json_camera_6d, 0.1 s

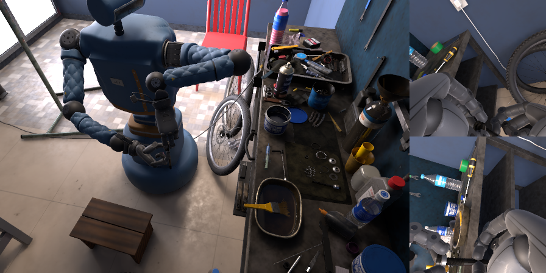R -134 58 988, 95 -32 -2, 31 93 -22, 0, tips 17 36 108, 24 52 109, 6 45 63, -14 43 56. L -141 20 946, 0 65 76, -37 -70 60, 9, tips 17 -35 123, 25 -60 124, 6 -60 124, -14 -43 57. Camera 876, 0 -65 -76
{"right": {"position": [-0.134, 0.058, 0.988], "rotation": [-0.086, -0.208, -0.974, 0.306, 0.925, -0.225], "gripper": 0.000, "thumb": [0.017, 0.036, 0.108], "index": [0.024, 0.052, 0.109], "middle": [0.006, 0.045, 0.063], "ring": [-0.014, 0.043, 0.056]}, "left": {"position": [-0.141, 0.020, 0.946], "rotation": [-0.927, 0.283, -0.245, -0.375, -0.704, 0.604], "gripper": 0.009, "thumb": [0.017, -0.035, 0.123], "index": [0.025, -0.060, 0.124], "middle": [0.006, -0.060, 0.124], "ring": [-0.014, -0.043, 0.057]}}

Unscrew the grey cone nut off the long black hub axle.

{"right": {"position": [-0.134, 0.058, 0.988], "rotation": [-0.085, -0.208, -0.974, 0.306, 0.925, -0.225], "gripper": 0.000, "thumb": [0.023, 0.051, 0.102], "index": [0.023, 0.033, 0.091], "middle": [0.006, 0.045, 0.063], "ring": [-0.013, 0.043, 0.056]}, "left": {"position": [-0.142, 0.022, 0.946], "rotation": [-0.656, 0.574, -0.490, -0.755, -0.497, 0.428], "gripper": 0.000, "thumb": [0.018, -0.044, 0.120], "index": [0.025, -0.054, 0.122], "middle": [0.006, -0.056, 0.122], "ring": [-0.013, -0.043, 0.056]}}
